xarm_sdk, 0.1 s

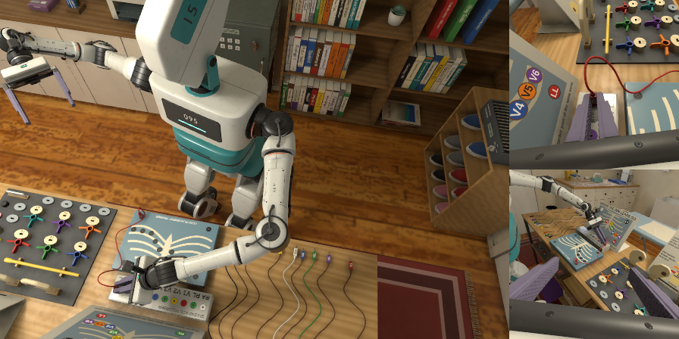R 310 -432 352, 42 79 -44, 88 -47 0, 128. L 619 -6 70, 34 -64 -69, -88 -47 0, 11. Base. Camera 639 459 1145, -48 -24 -84, -47 88 2
right.set_servo_cartesian([309.7, -431.6, 352.5, -179.7, -63.9, 61.8])
right.set_gripper_position(850)
left.set_servo_cartesian([618.9, -6.5, 69.8, 179.8, -46.6, -61.9])
left.set_gripper_position(72)
base.move(0.0, 0.0, 0.0)

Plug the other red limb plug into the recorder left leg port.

right.set_servo_cartesian([309.3, -431.2, 352.7, -179.8, -63.9, 61.8])
left.set_servo_cartesian([618.3, -5.6, 68.9, 179.7, -46.5, -61.8])
left.set_gripper_position(138)
